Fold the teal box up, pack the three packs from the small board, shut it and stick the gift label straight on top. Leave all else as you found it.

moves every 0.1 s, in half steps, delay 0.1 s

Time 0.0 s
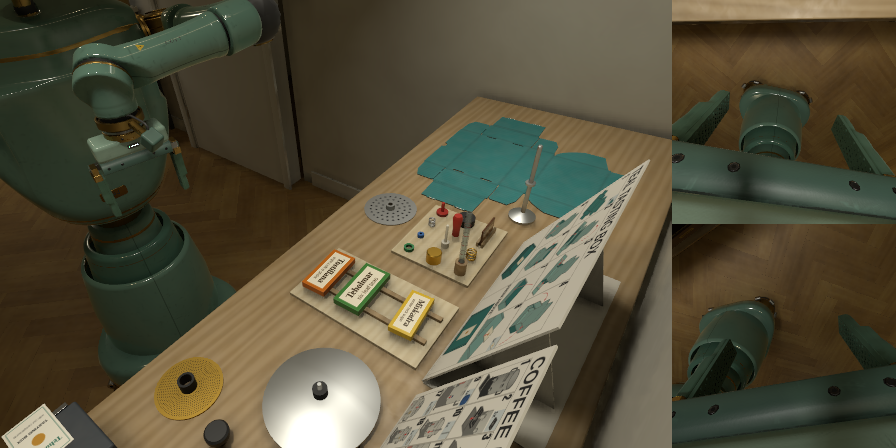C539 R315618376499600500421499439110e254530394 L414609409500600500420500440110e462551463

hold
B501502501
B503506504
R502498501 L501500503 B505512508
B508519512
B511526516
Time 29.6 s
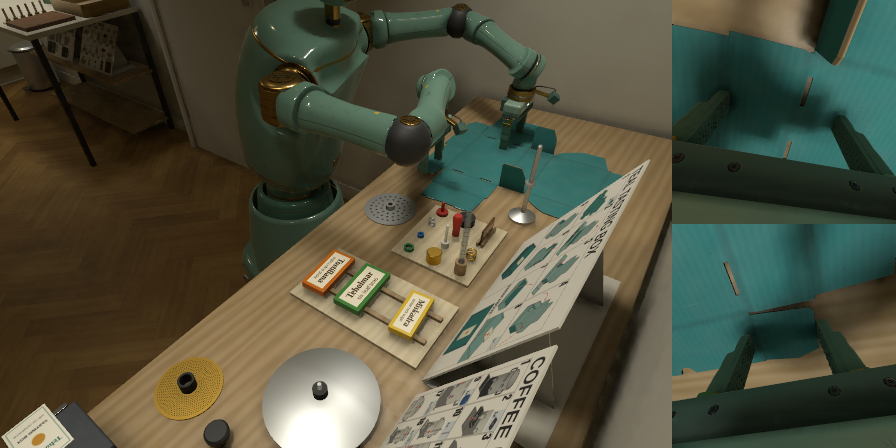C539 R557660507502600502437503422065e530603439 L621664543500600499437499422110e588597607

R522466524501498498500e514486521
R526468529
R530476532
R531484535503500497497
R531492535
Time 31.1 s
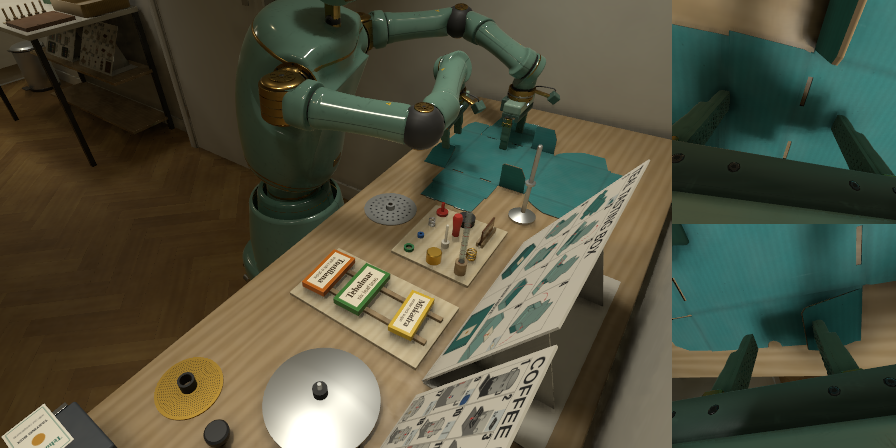C539 R575657530514598516439521423060e538606455 L621664543500600499437499422110e588597607

R501524498
hold
R501504498
R499482496497500503500
R497460495494500505500
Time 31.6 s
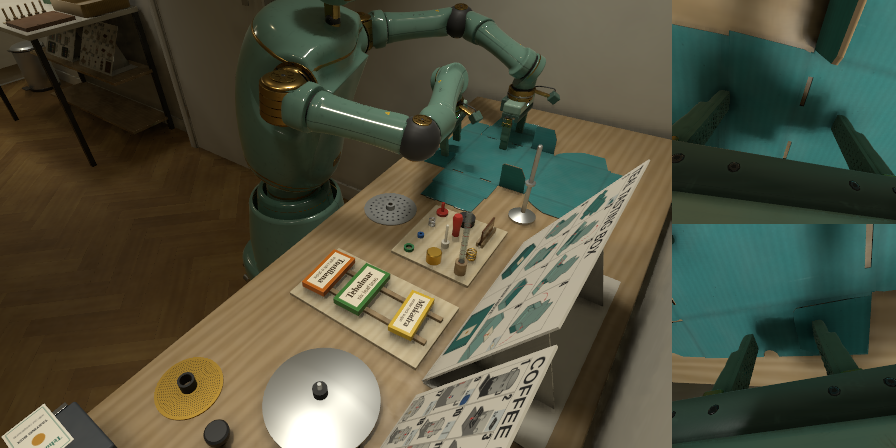C539 R575662529515597518440524424059e537611454 L621664543500600499437499422110e588597606

R497466497
hold
hold
hold
R499496496501524504526
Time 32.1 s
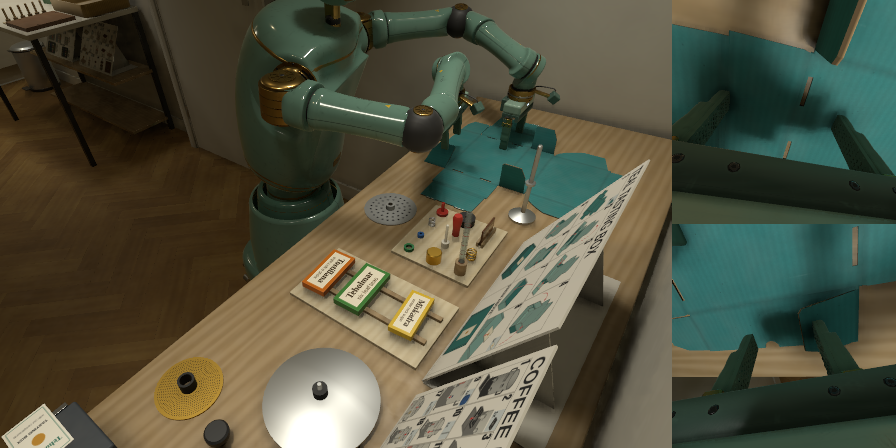C539 R574656529514598516439521423060e538606454 L621664543500600499437499422110e588597607

R495492490500550506500
R491494489501558504500
R489500488503558505500 L497512501
R489504488502558507500e497518497 L497496501
R490504486502558507500 L496480499500504500500
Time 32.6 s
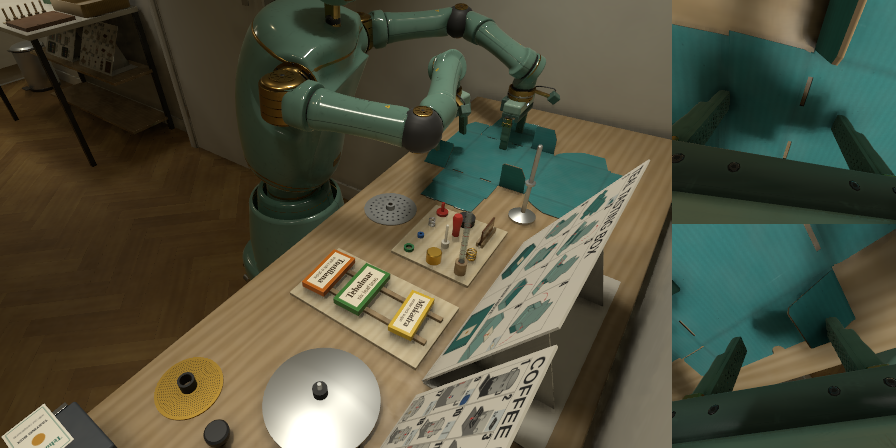C539 R573654527515598511416519450086e538607454 L621664543500600499437499422110e588597606

R487504488501556504500 L492476493494524498500
R485504489501556504500 L486488485488546498500
R487508489502558507500 L485500483484554499500e498514518
R487508488502558507500 L483500482484556499500
R487508489500556506500 L481498481484556499500
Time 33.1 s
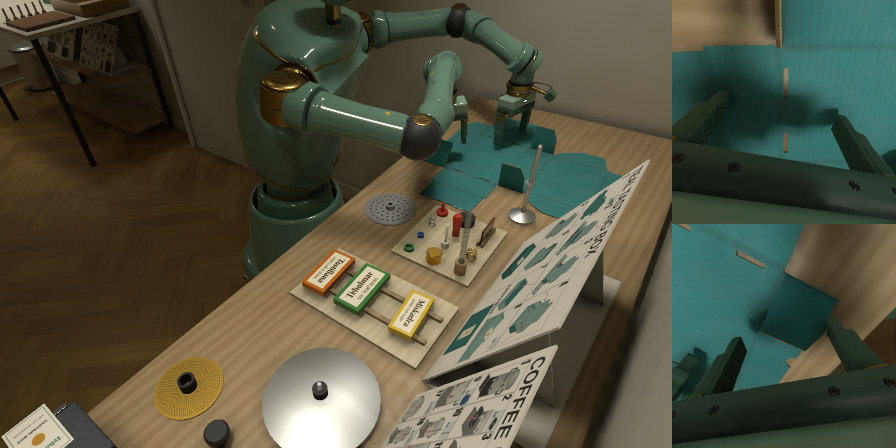C539 R569656523514599504401513508086e537611454 L619661540500600491417495444110e588598610

R487508489500556506500e500500500 L481496481484558499500
R487510489500558506500e499500497 L483498482484558499500
R487508489501554504500e499496497 L481500481484556499500
R491504495501532503500e499494497 L478498483484556499500
L478498483484556499500
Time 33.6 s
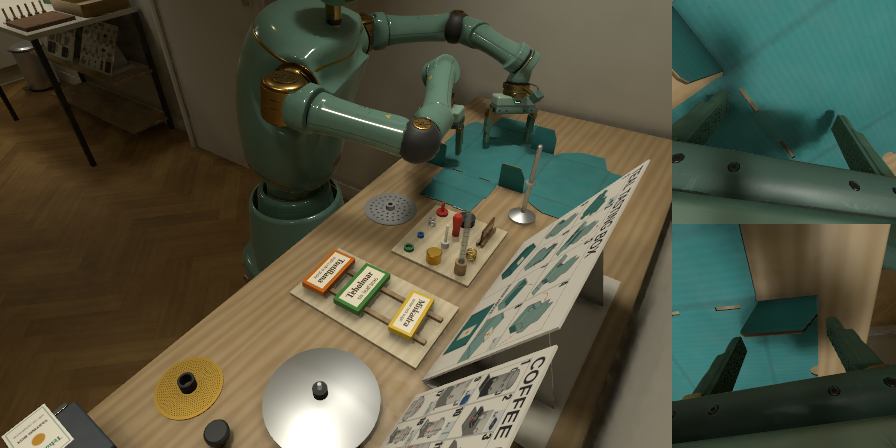C539 R565658520509600499420508559086e537612453 L614661535493597478400492497110e587603613

L480498483484556499500
R500500500500500500500 L480498483484556499500
L480498485484556499500
L479498487484554499500
L488498492490532499500
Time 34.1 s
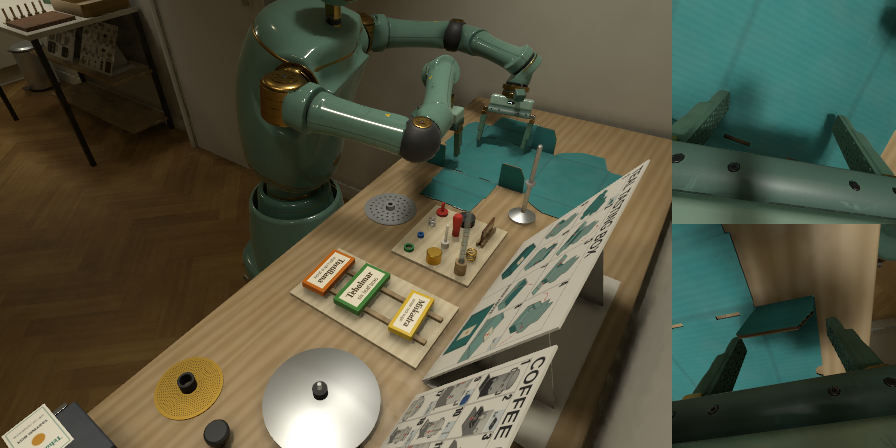C539 R565659520509600499422508563086e537611453 L608660531479593470414497550110e587609611

hold
L498498499500502500500
hold
hold
hold
